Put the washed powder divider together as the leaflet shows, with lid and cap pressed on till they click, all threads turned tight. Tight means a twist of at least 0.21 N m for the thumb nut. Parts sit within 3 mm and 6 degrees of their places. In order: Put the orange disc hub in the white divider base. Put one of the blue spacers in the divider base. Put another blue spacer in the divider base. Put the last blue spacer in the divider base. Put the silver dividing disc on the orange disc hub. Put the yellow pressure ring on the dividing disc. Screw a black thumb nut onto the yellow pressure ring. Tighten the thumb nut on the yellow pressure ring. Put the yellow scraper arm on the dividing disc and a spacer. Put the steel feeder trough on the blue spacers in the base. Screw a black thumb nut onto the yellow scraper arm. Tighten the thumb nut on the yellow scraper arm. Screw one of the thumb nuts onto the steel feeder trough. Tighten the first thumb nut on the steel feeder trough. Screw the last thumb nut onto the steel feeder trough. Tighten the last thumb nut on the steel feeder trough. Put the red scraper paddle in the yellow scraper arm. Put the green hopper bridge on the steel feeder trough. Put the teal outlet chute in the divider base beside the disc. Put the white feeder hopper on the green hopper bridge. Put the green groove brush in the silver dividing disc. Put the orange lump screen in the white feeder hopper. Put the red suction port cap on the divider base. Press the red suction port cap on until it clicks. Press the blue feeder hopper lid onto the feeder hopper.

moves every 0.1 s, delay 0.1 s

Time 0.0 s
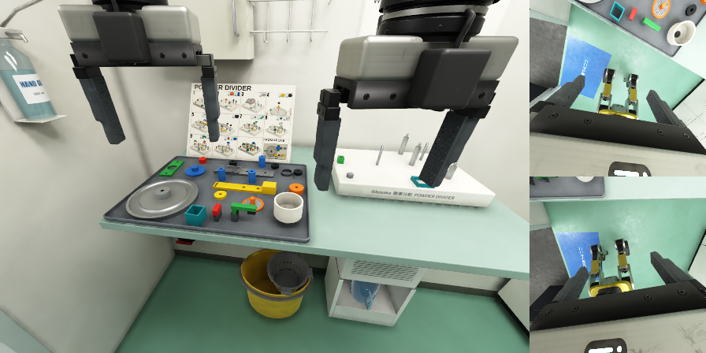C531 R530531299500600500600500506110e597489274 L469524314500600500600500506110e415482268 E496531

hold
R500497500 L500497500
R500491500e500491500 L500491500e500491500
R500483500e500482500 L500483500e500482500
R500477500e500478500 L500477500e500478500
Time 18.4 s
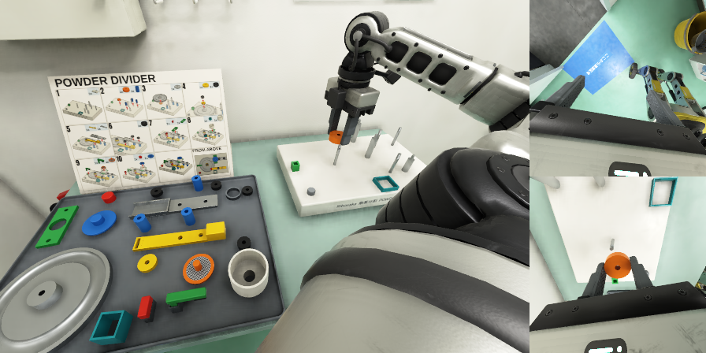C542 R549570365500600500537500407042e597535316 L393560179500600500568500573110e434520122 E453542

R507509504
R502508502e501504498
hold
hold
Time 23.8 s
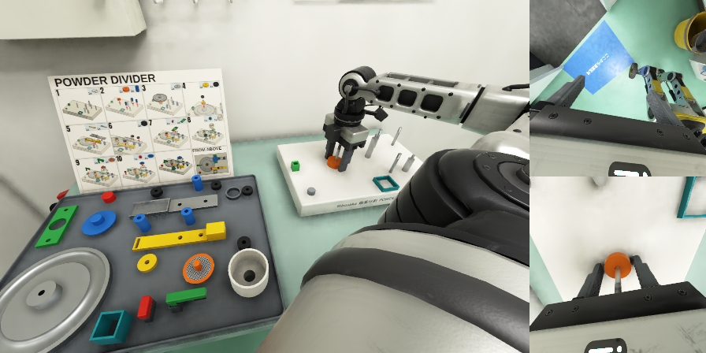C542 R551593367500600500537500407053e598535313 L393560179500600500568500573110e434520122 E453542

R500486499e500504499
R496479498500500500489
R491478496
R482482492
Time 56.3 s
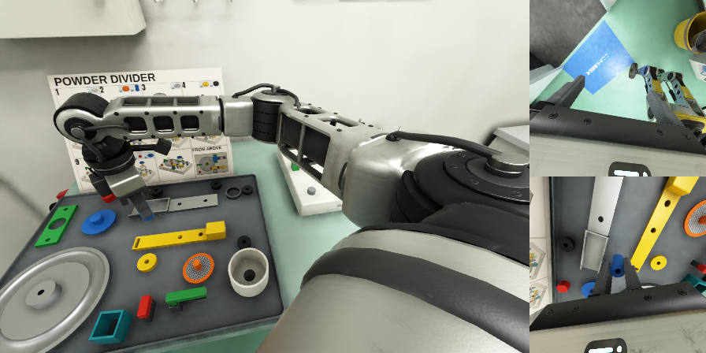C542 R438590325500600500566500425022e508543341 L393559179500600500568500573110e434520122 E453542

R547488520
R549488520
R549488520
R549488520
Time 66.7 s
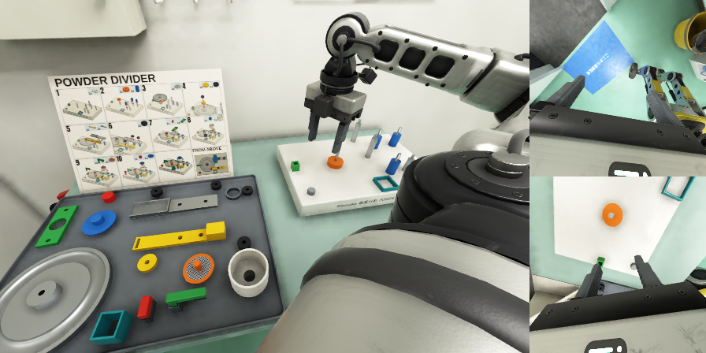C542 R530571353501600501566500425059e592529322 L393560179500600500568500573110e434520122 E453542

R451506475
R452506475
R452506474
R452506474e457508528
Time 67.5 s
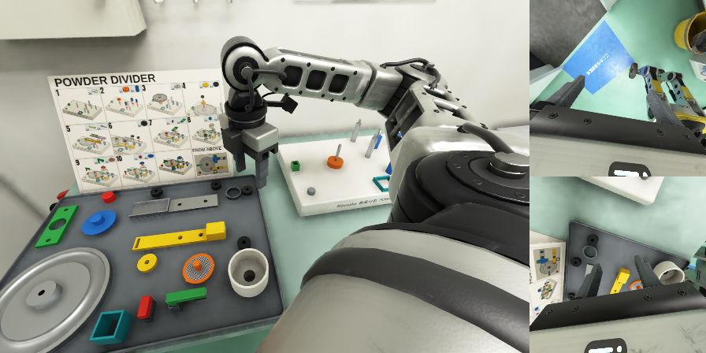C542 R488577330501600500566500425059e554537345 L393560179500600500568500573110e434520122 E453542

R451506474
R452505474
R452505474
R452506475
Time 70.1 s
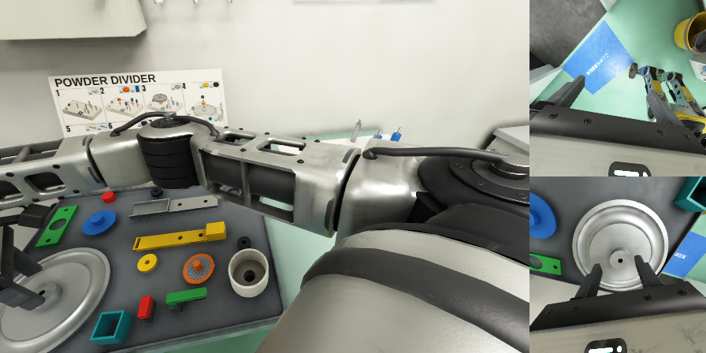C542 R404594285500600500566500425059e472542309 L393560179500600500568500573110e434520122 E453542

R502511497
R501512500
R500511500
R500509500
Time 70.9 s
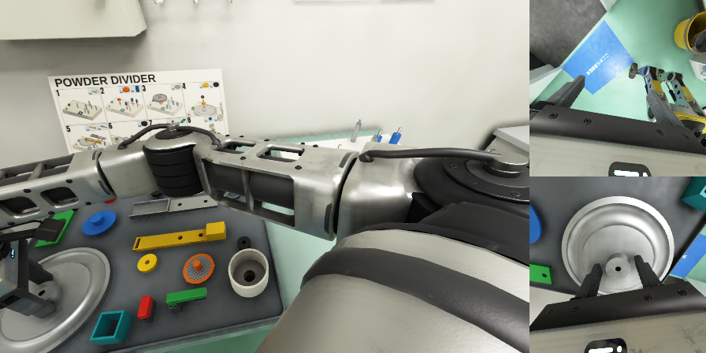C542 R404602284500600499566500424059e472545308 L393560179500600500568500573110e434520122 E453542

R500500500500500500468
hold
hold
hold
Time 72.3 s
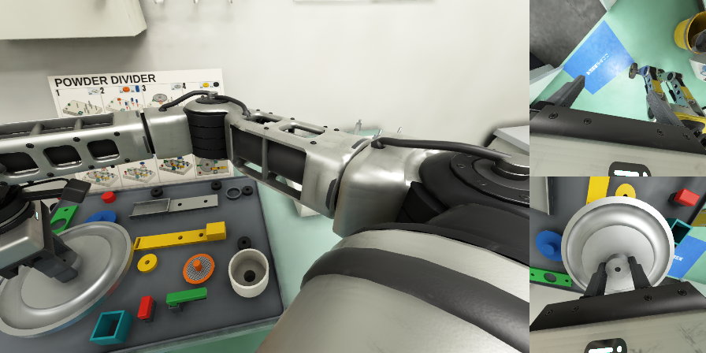C542 R422587294499600500566500425039e486540327 L393560179500600500568500573110e434520122 E453542

R547489527
R548489527
R547489527
R547489527
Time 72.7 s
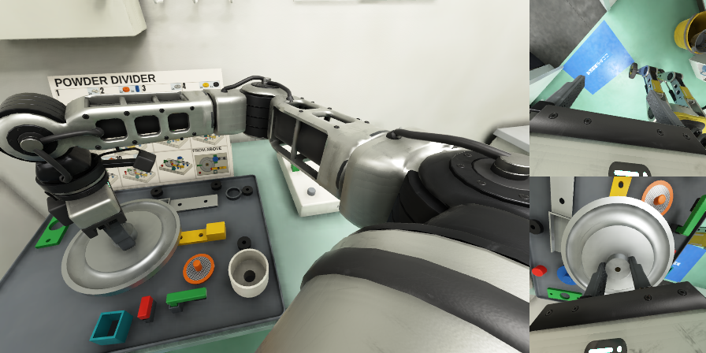C542 R442583306499600500566500425039e505539340 L393560179500600500568500573110e434520122 E453542

R547489527
R548489526500499500500
R548489526
R547489527
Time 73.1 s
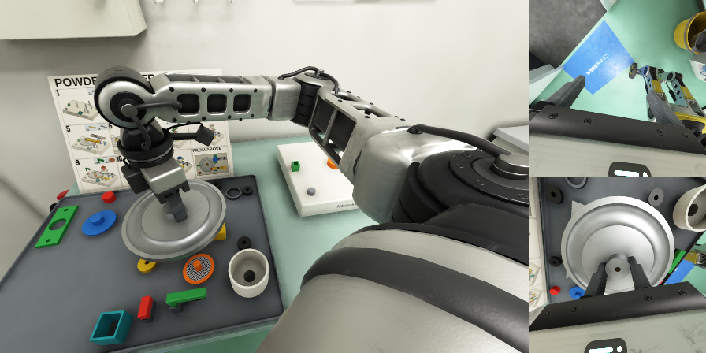C542 R463579317499600500566500425039e528538346 L393560179500600500568500573110e434520122 E453542

R547489527
R547489527
R547489527
R547489527
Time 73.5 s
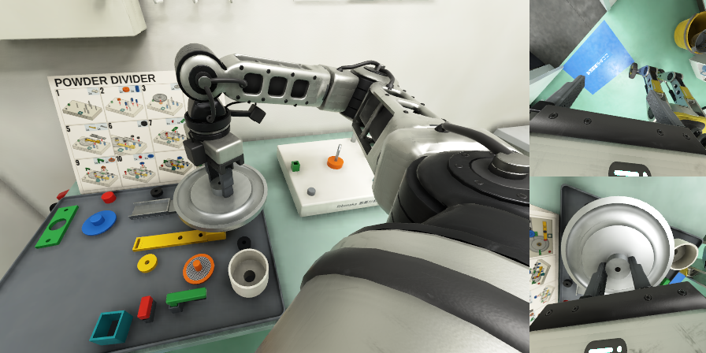C542 R483576329499600500566500425039e553536345 L393560179500600500568500573110e434520122 E453542

R547489527
R546489527
R546489526
R546489526
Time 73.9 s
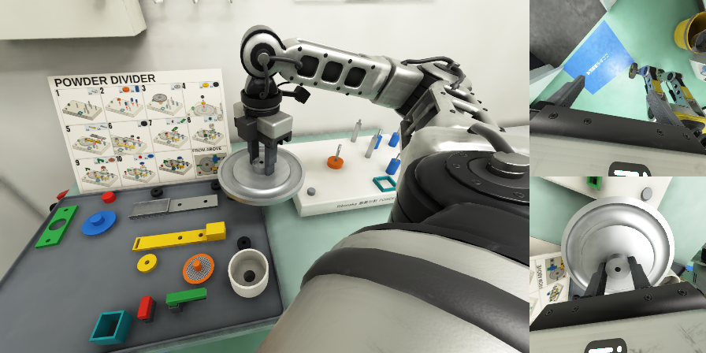C542 R504572341499600500567500425039e574533336 L393560179500600500568500573110e434520122 E453542

R547489526
R547489527
R547490527
R546491526
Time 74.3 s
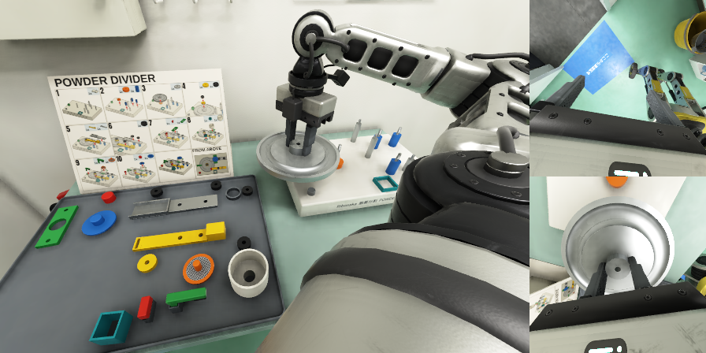C542 R522568351499600500566500425039e586530327 L393560179500600500568500573110e434520122 E453542

R546493526e519499480
R544494525
R538496522
R530498517
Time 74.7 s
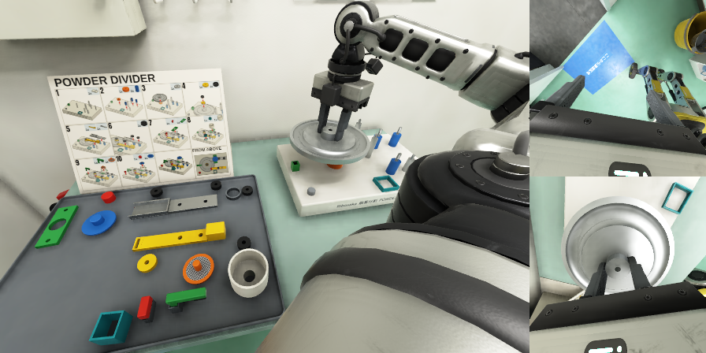C542 R544567364499600499566500425038e596529317 L393560179500600500568500573110e434520122 E453542

R520503512
R512507507
R507508503
R502506501
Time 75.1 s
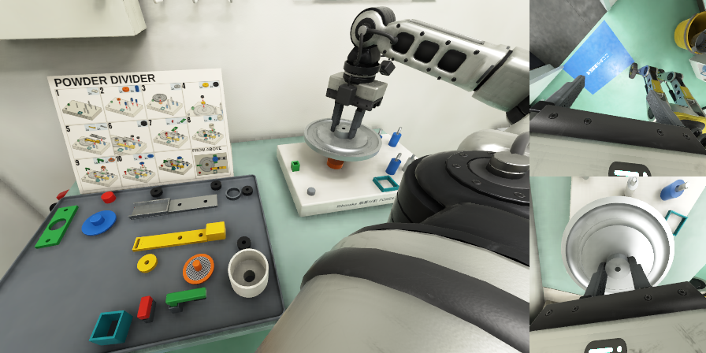C542 R550570367499600500566500425038e598528314 L393560179500600500568500573110e434520122 E453542

R500502500
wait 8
R499497499
hold
hold
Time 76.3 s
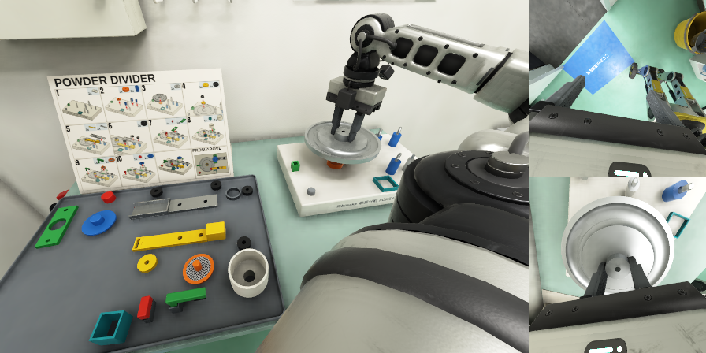C542 R550571367500600500566500425038e598528314 L393560179500600500568500573110e434520122 E453542

R500497499
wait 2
R501498499
R501499498
R501501498
R500502499
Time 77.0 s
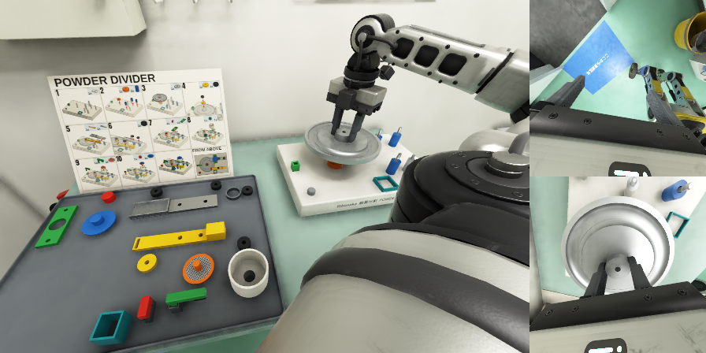C542 R551572367499600500566500425038e598528313 L393560179500600500568500573110e434520122 E453542

R500503500
R500503500
R500503499
R500502499
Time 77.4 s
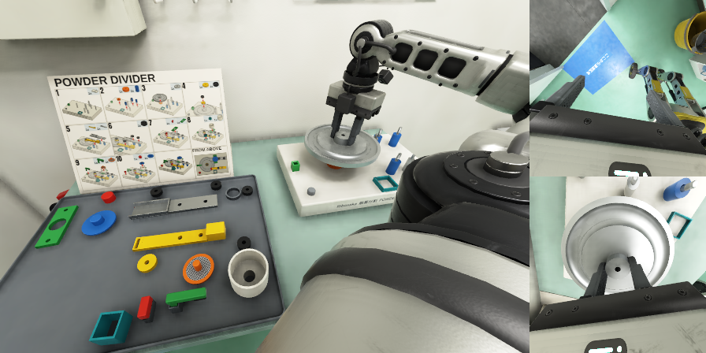C542 R551574367499600500566500425038e598528313 L393560179500600500568500573110e434520122 E453542

R500502500
R500503500
R500503500
R500502499
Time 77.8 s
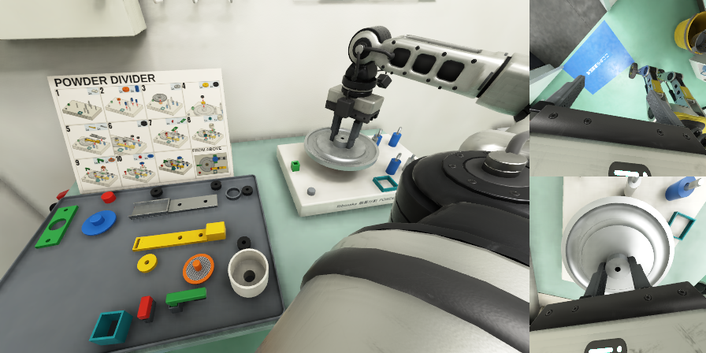C542 R551577367500600500566500425038e598527313 L393560179500600500568500573110e434520122 E453542

R499502499
R500503499
R500503500
R500503500
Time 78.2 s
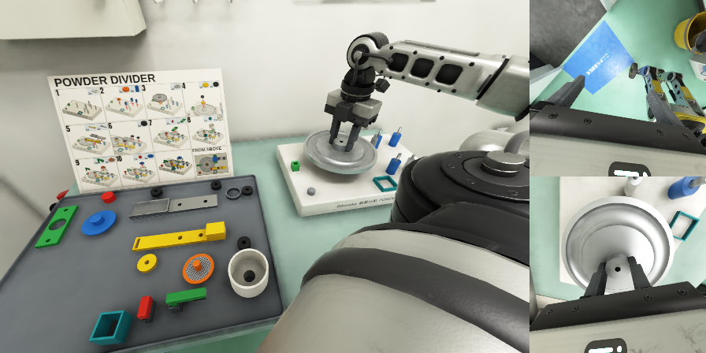C542 R551579367499600500566500425038e599527313 L393560179500600500568500573110e434520122 E453542

R500502500
R500502499
R500503499
R500503499
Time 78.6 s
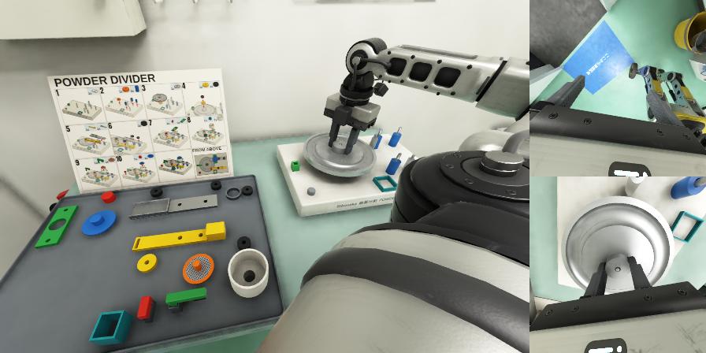C542 R551581367499600500566500425038e599527313 L393560179500600500568500573110e434520122 E453542

R500502500
R500502500e500505501
R500503499e501504499
R500503499
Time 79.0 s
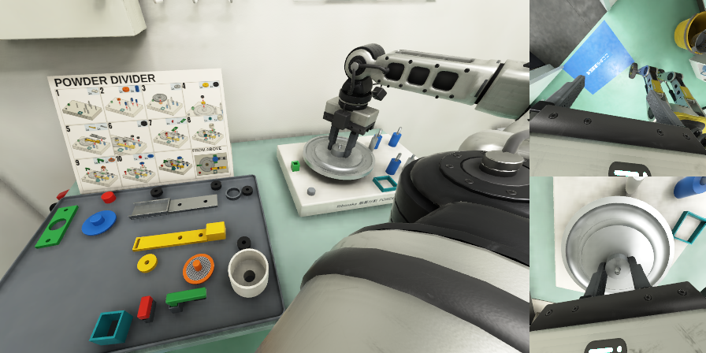C542 R551584367500600500566500425038e599528313 L393560179500600500568500573110e434521122 E453542

R500502499
R500502500
R500502500
hold
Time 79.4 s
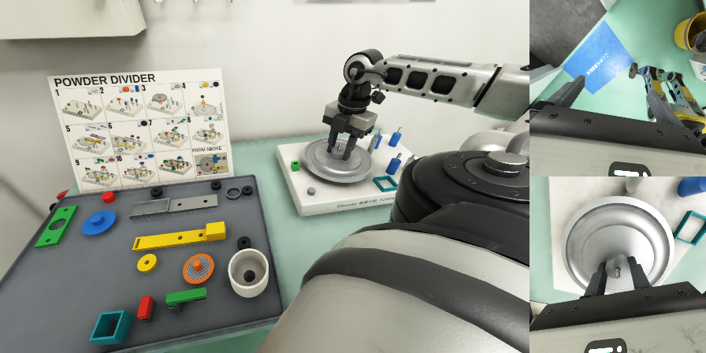C542 R551586367499600500566500425038e598528313 L393560179500600500568500573110e434520122 E453542

R500498499
hold
hold
hold
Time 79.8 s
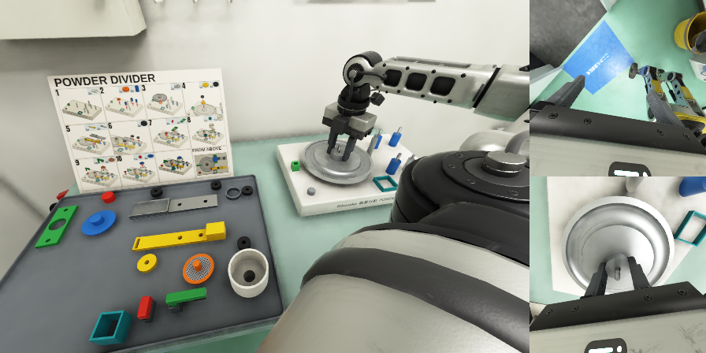C542 R551586367500600500566500425037e599528313 L393560179500600500568500573110e434520122 E453542

R500500500501500500512
hold
R500500499
hold
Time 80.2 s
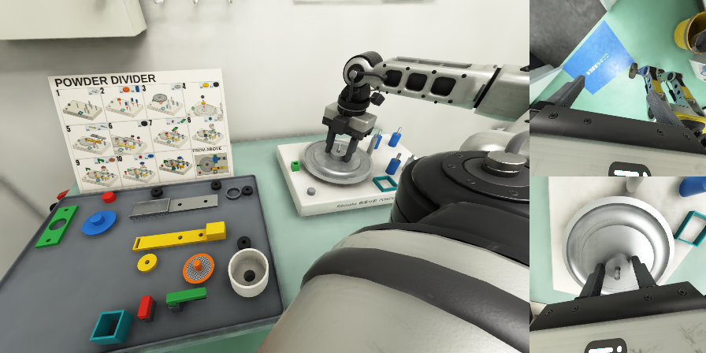C542 R551586367499600501566501425049e599528313 L393560179500600500568500573110e434520122 E453542

R500496500
R499486499
R495478498500500500505
R490474495499499500500
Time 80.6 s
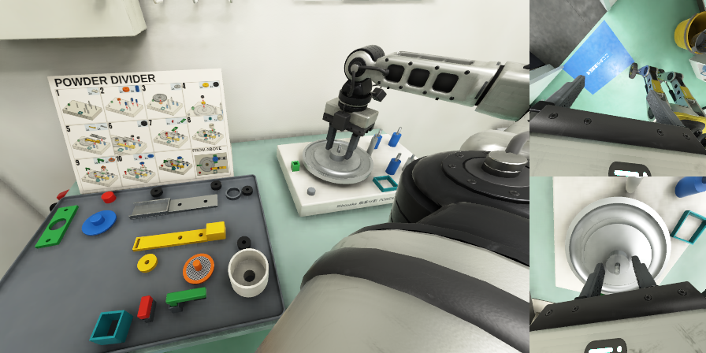C542 R550581367500600501566501425049e599528313 L393560179500600500568500573110e434520122 E453542

R483478492499498500500
R475488489500497500500
R466498485500495500500
R457505481500492499500
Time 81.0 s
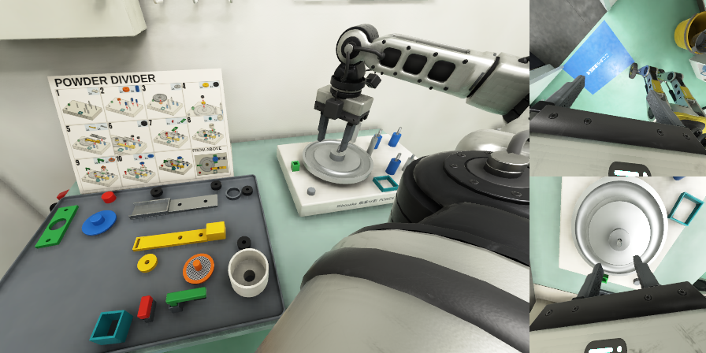C542 R539575362499600500570501429054e596528317 L393560179500600500568500573110e434520122 E453542

R452509480500491499500
R450510480500490500500
R449509480500490501500
R449509479500490500500
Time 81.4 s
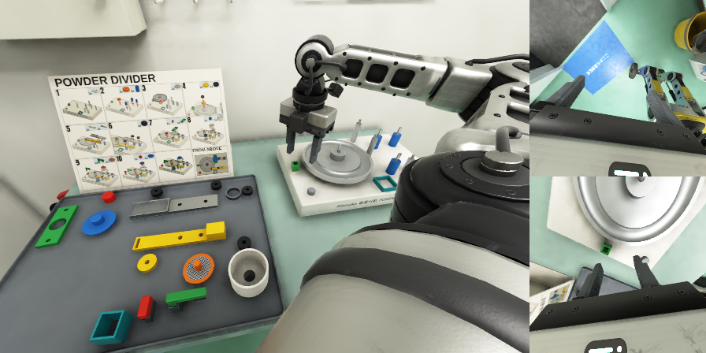C542 R518579353500600501580500440054e585531329 L393560179500600500568500573110e434520122 E453542

R450509479500490500500
R450509479500489500500e459509526
R450509478500489501500e455506523
R450509478500490501500
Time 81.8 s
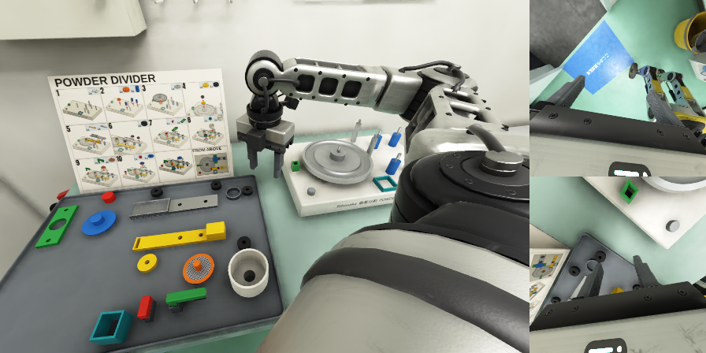C542 R495583344500600501589500454054e567535340 L393560179500600500568500573110e434520122 E453542

R452509476499490500500
R453509474500490500500
R453510473500490501500
R454510471500489501500
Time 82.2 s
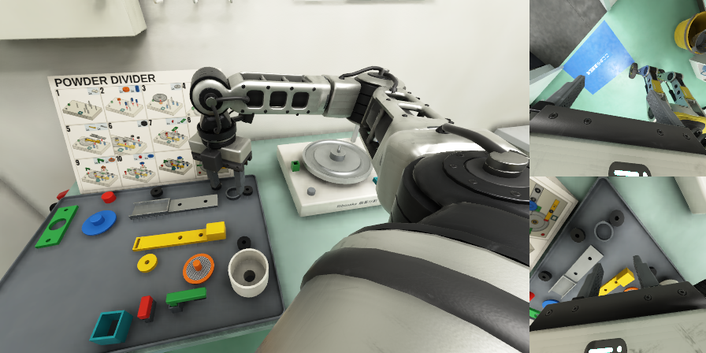C542 R474587333500600501595500468054e544540346 L393560179500600500568500573110e434520122 E453542

R456509468500489500500
R458509466500490500500
R460509464500490500500
R462509462500490501500
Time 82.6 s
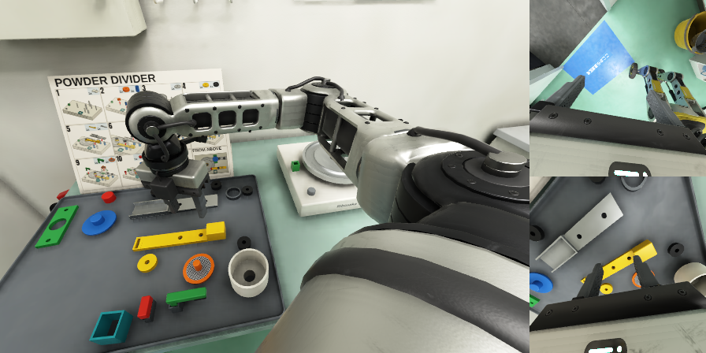C542 R455591318501600501599499483054e521543344 L393560179500600500568500573110e434520122 E453542

R466509462500491501500e457503487
R471509465500494500500
R479510473500496500500
R488513482
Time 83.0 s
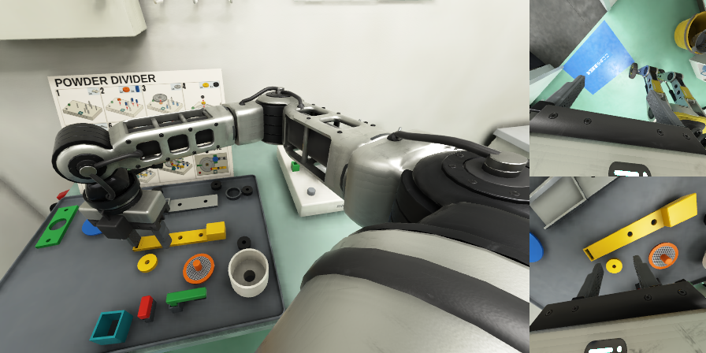C542 R443595303501600501600499493054e505545339 L393560179500600500568500573110e434520122 E453542

R494513490
R497510496
R499507499499500501500
R500503500
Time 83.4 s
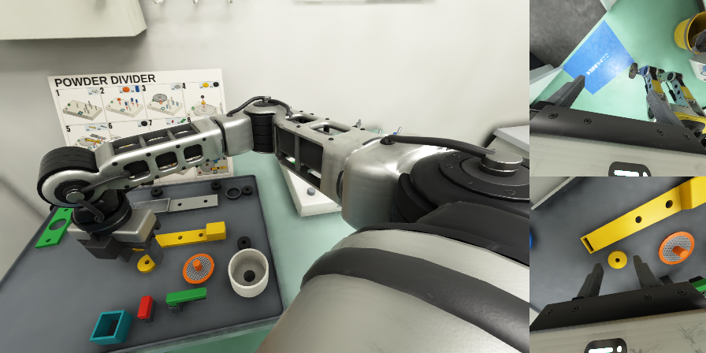C542 R441600300500600500600500494054e502548337 L393560179500600500568500573110e434520122 E453542

hold
hold
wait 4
R500500501
hold
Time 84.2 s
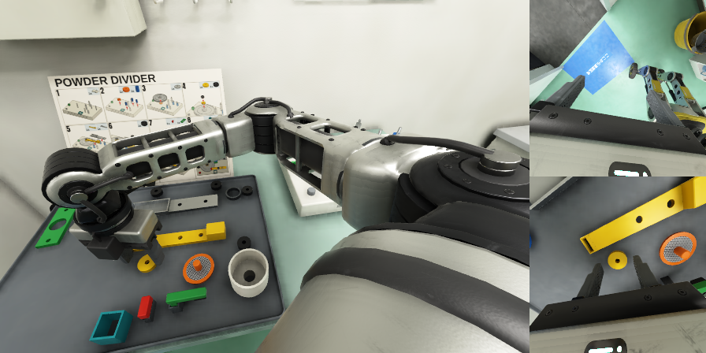C542 R441600300500600500600500494054e503548337 L393560179500600500568500573110e434520122 E453542

hold
hold
R500503500
R500507501
R500509501
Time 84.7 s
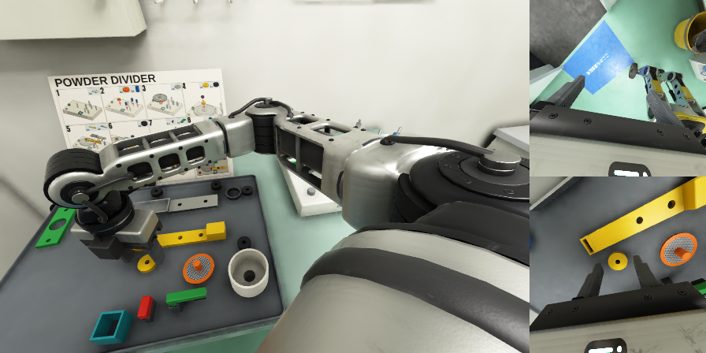C542 R441602301500600500600500494054e503548337 L393560179500600500568500573110e434520122 E453542

R500509500
R500507499
R500505500
hold
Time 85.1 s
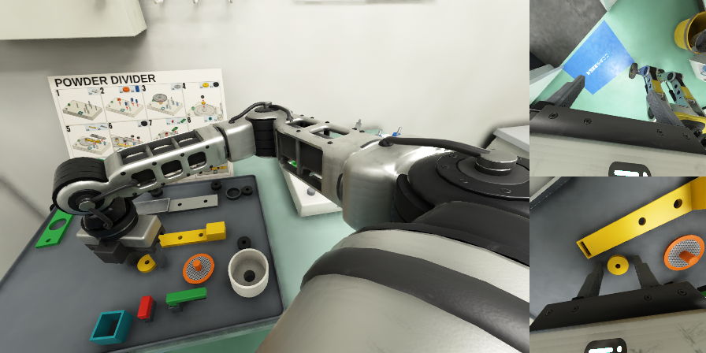C542 R441605301500600500600500494054e503550337 L393560179500600500568500573110e434520122 E453542

hold
R500500500500500500468
hold
hold
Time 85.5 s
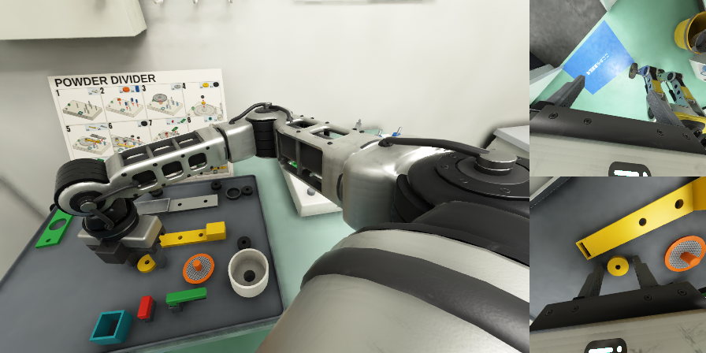C542 R441605301500600500600500494034e503550337 L393560179500600500568500573110e434520122 E453542

hold
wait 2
R501491500
R502482501
R508479505
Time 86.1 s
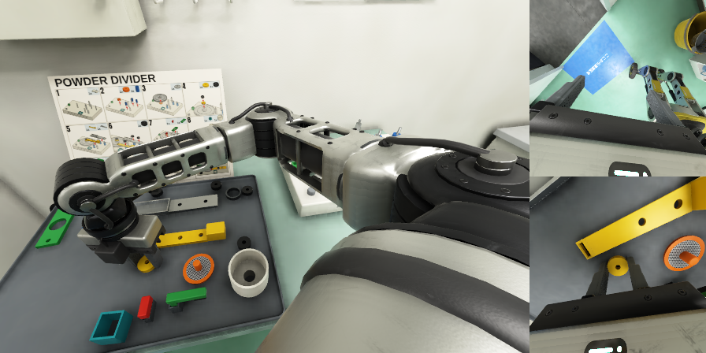C542 R441602301500600500600500494034e503548337 L393560179500600500568500573110e434520122 E453542

R515480509
R525482515
R534484520
R539484524
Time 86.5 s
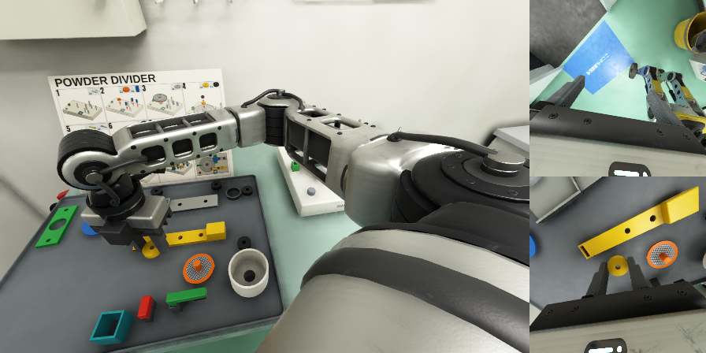C542 R449594306500600500600500494034e514544343 L393560179500600500568500573110e434520122 E453542

R542485526
R543487526
R544488527
R544489527
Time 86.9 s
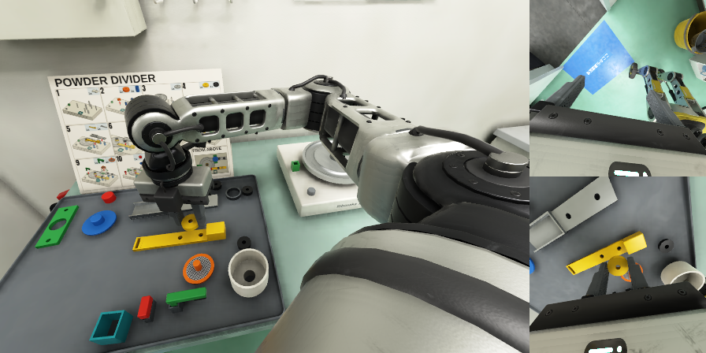C542 R468587317500600500600500494034e537540346 L393560179500600500568500573110e434520122 E453542

R544489526
R543489526
R543489527
R544489527
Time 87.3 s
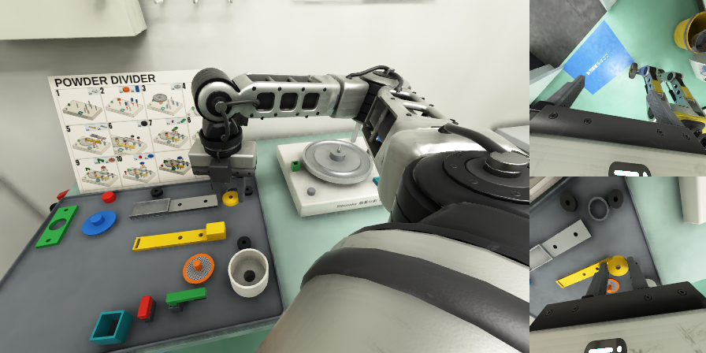C542 R487582329500600500600500494034e560536343 L393560179500600500568500573110e434520122 E453542

R544489527
R544489526
R543489527
R543489527
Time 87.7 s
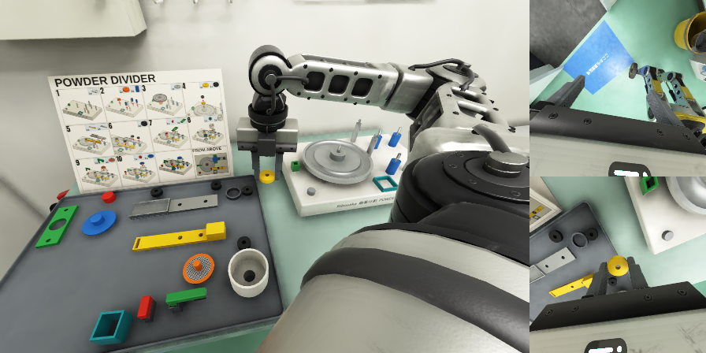C542 R507578340500600500600500494034e580532333 L393560179500600500568500573110e434520122 E453542

R544489527
R544489527
R544489527
R543489526e519499480
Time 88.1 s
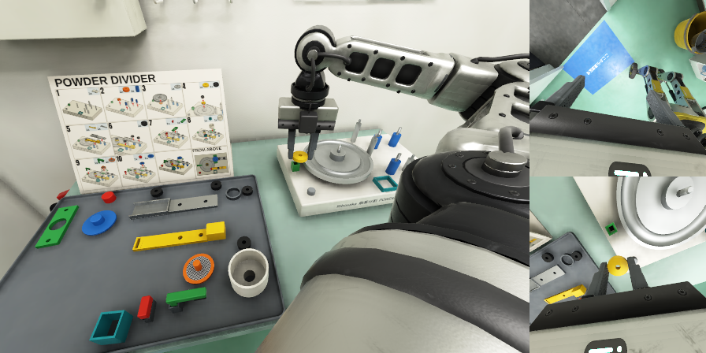C542 R526573352500600500600500494034e592529322 L393560179500600500568500573110e434520122 E453542

R542489526e514502484
R538491524
R533493520
R525498515
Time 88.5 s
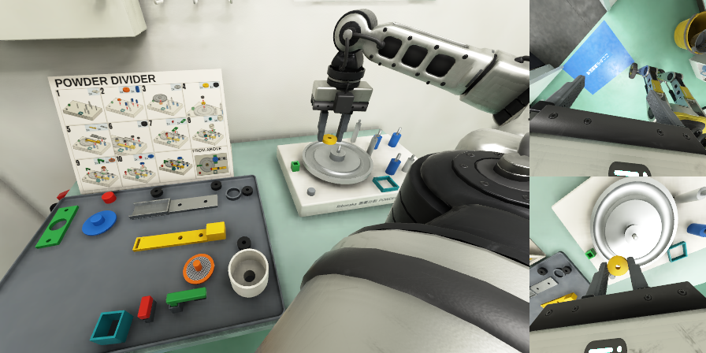C542 R544569363500600500600500494034e597529316 L393560179500600500568500573110e434520122 E453542

R517503511
R510510506
R505514503
R502513501
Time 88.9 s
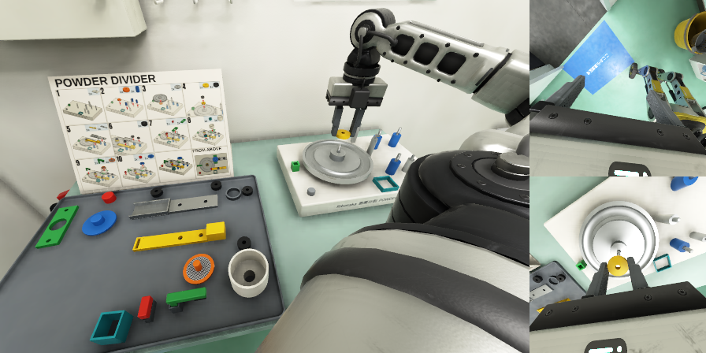C542 R551571367500600500600500494034e598529314 L393560179500600500568500573110e434520122 E453542

R501509501
R500504500
hold
hold
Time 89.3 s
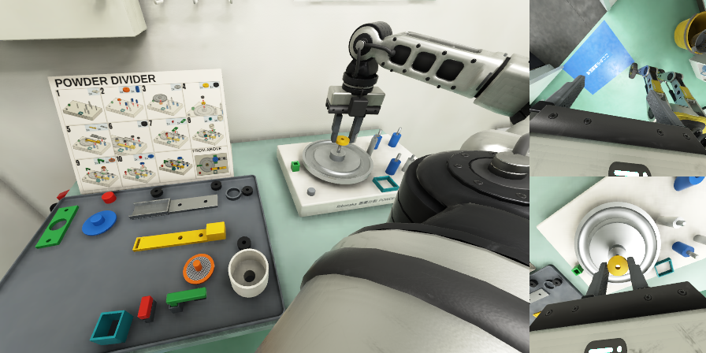C542 R551574367500600500600500494034e598529314 L393560179500600500568500573110e434520122 E453542

R500500500
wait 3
R500501501
R499503502
R499505502
R500506501
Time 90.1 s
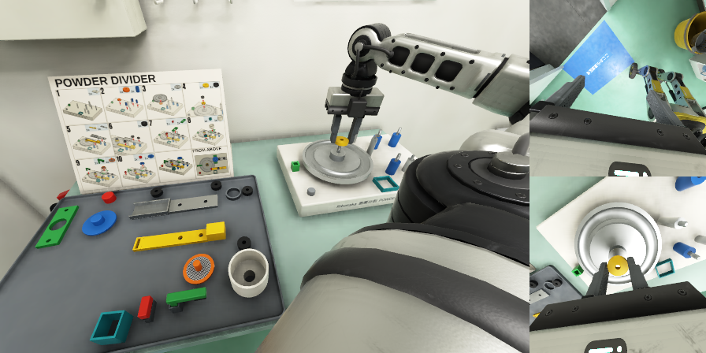C542 R551575368500600500600500494034e598529314 L393560179500600500568500573110e434520122 E453542

R500505500
R500505499
R500505499
R500505500
